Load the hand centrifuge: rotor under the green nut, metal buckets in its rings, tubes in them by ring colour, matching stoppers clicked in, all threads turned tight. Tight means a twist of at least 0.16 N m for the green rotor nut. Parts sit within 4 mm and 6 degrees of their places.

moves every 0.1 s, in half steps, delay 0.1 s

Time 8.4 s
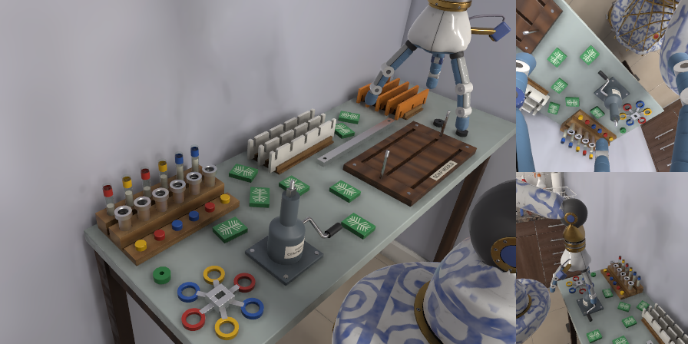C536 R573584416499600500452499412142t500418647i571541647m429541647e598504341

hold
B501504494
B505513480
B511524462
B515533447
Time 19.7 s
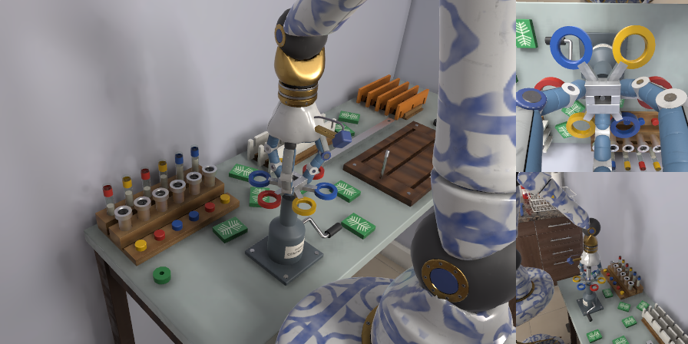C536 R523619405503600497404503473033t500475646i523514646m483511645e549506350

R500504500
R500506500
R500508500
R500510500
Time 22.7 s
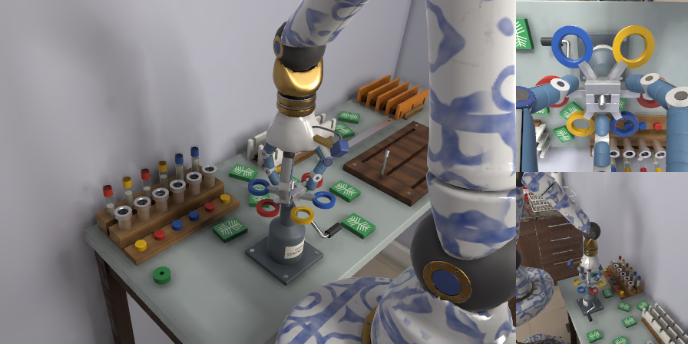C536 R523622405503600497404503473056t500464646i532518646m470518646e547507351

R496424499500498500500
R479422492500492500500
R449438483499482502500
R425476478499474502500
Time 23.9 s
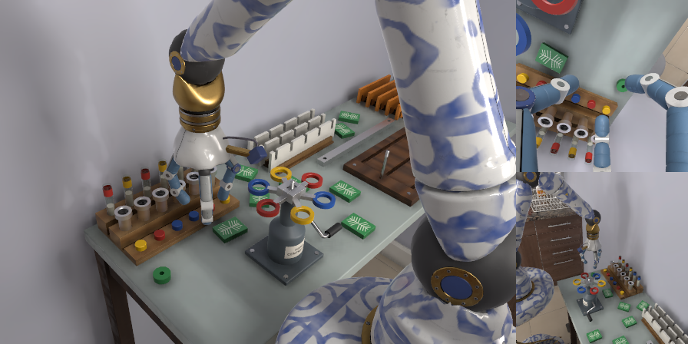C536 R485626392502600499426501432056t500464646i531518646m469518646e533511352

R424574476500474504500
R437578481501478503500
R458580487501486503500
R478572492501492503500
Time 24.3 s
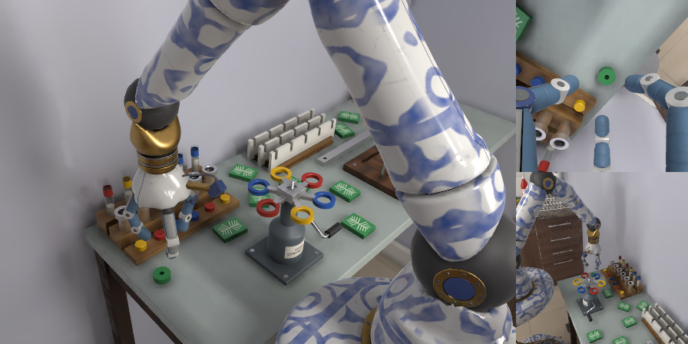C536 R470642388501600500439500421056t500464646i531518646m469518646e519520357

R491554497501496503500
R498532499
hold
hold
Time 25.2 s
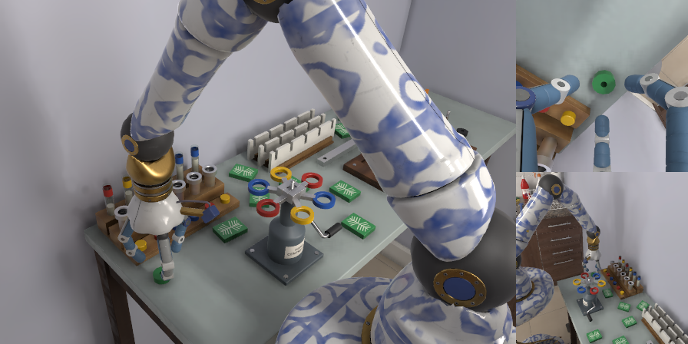C536 R468652387500600500441500419053t500466646i530517646m471517646e512526360

R499510497t500504500i496498500m503498500
R500510500t500503499i496497499m504497499
R501510498t500512497i485491495m515491495
R501510498t500502499i497498499m503498499
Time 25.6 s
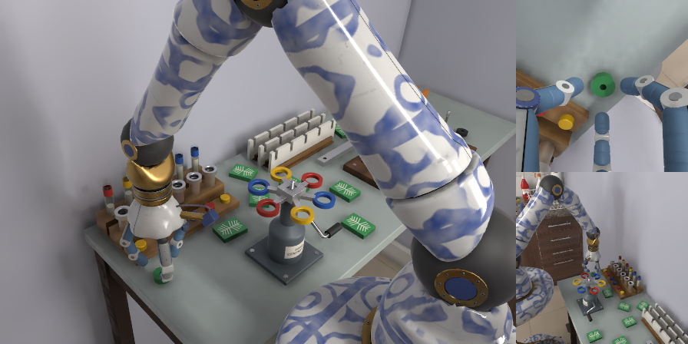C536 R468654387500600500441500419044t500470646i526515646m475515646e511527360

R501510498t500510497i488493495m512493495
R500510500t500495502i507504503m493504503
R500508500m493504503
R500508500
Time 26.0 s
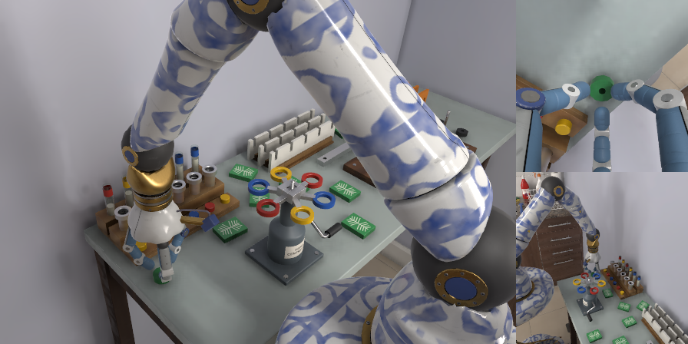C536 R468656386500600500441500419031t500475645i520511644m481511644e509528360

R500510500t500497501
R500510500
R500510500
R500510500
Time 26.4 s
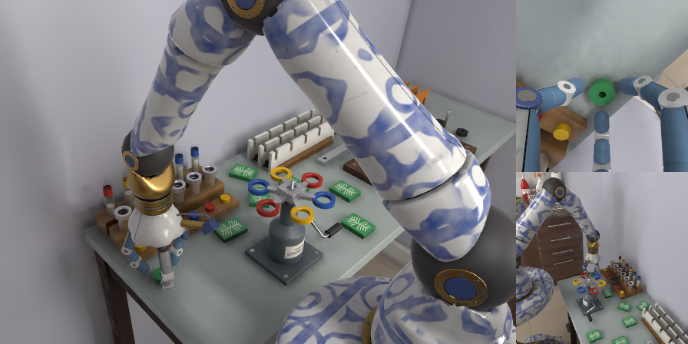C536 R468658386500600500441500419043t500470647i526515647m475515647e508529361

R500510500
R500508500
R500506500
hold
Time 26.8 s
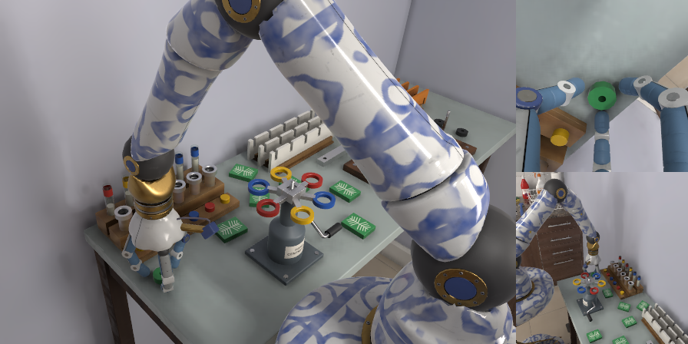C536 R468660386500600500441500419043t500470647i526515647m475515647e507531362

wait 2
Rt500505500i496498500m504498500
hold
Rt500505500i495497500m504498500
Rt500505500i495497500m504497500
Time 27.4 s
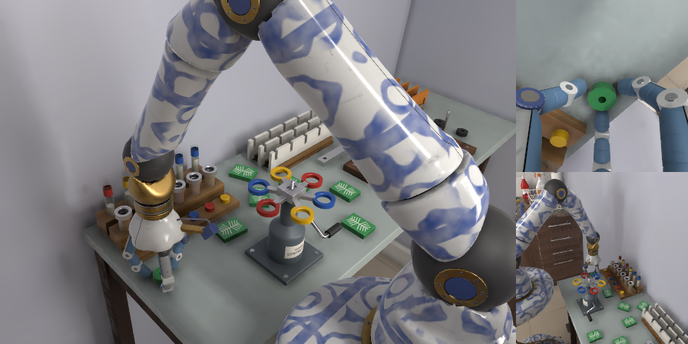C536 R468661387500600500441500419038t500474647i523513647m477513647e507531362

Rt500505500i496497500m504497500
Rt500505500i495497500m504497500
Rt500501500i498499500m505498500
Rt500505498i493496497m506497497
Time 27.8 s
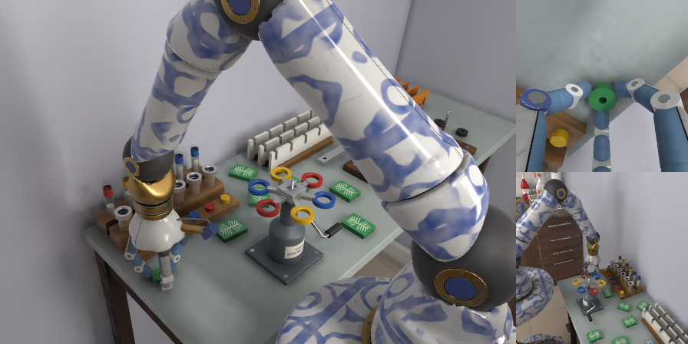C536 R468661387500600500441500419028t500479647i519511647m480511647e507531362

Rt500513494i484490491m516491491
Rt500520489i475486483m524486484
R502490501t500521489i473485483m525486484
R502472501i474485483
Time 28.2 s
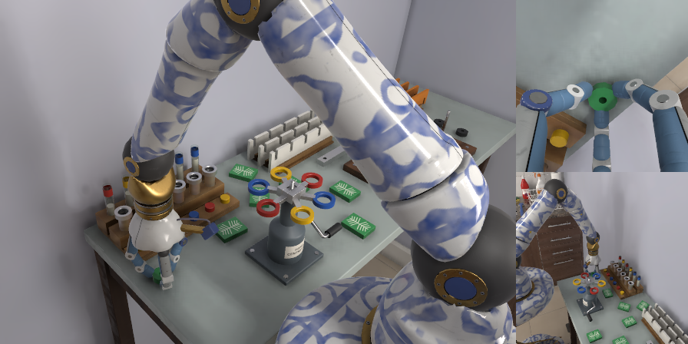C536 R468661387500600500441500419025t500480646i518510646m482509646e507531362

R500450500
R500430500
R506414502500498500500
R513404505498496499500
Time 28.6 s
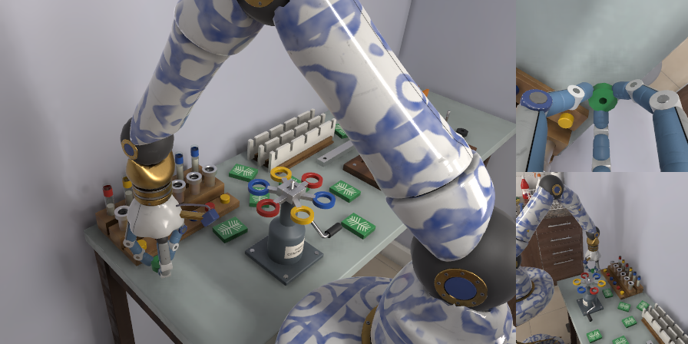C536 R468651387500600500441500419024t500481646i517511646m482509646e512525359

R527402508498490499500
R542408513501486498500
R560420518501480498500i475484483m525488484
R575434523499474497500
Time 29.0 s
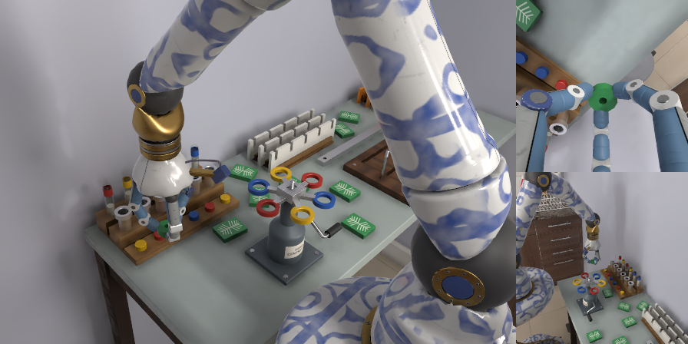C536 R473631388499600500446500416024t500481646i517511646m482509646e525515355

R584448527498472499500
R590460529498470499500
R593466530501468498500
R595468531501466498500
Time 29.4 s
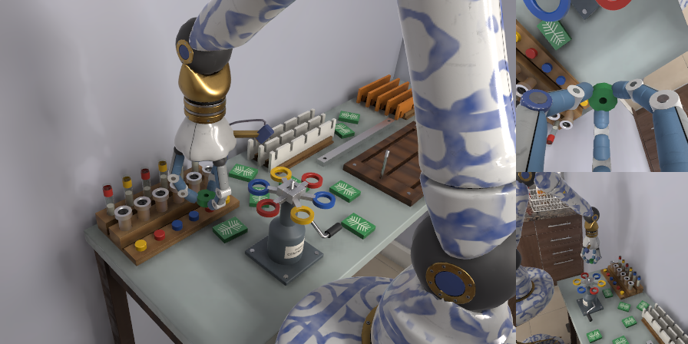C536 R490619394499600500464499407024t500481646i518510646m483509645e540508351

R596470529501468498500m525488485
R596470529499468497500
R588472528499470497500
R578476525501472498500
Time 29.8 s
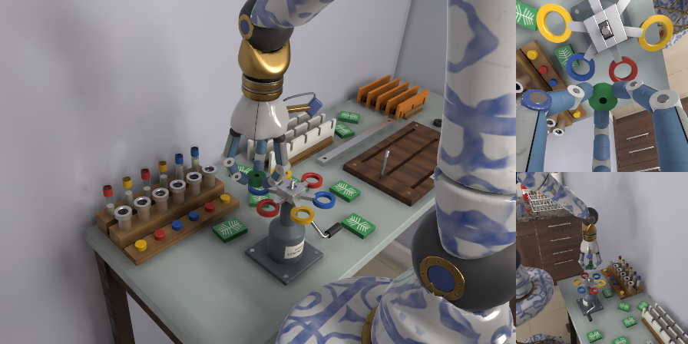C536 R510613400499600500487500401024t500481646i518510646m483509645e552505347

R560488518501480498500
R533506510501488498500
R512514507
R504512501
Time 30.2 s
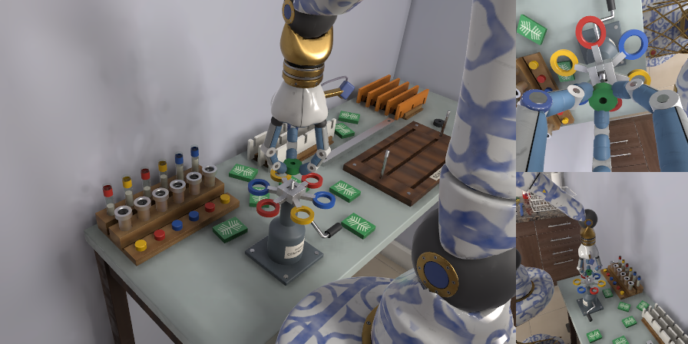C536 R523611405499600500503500400024t500481646i518510646m483509645e556504345

R502506501
hold
R500500500
hold
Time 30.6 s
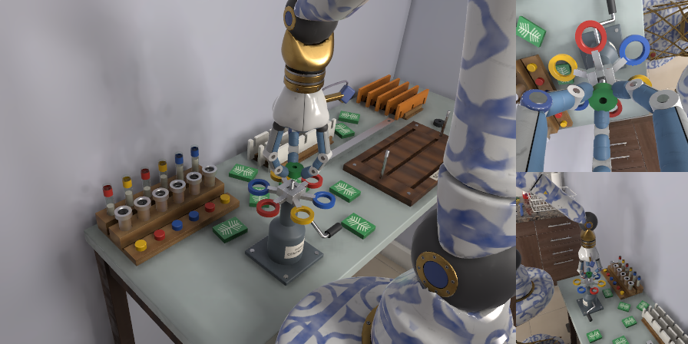C536 R523612405500600500503500400024t500481646i518510646m483509645e555504345

R500500500500498500500
Rm525489486
hold
R500502500
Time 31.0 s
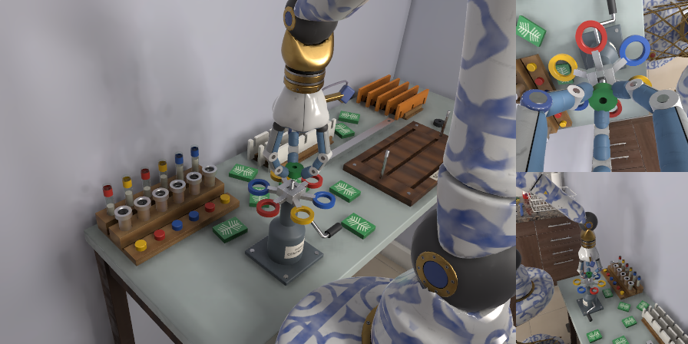C536 R523612405500600500504500400024t500481646i518510646m483510645e555504345

R500506500
R498508499
R498510499
R500510500
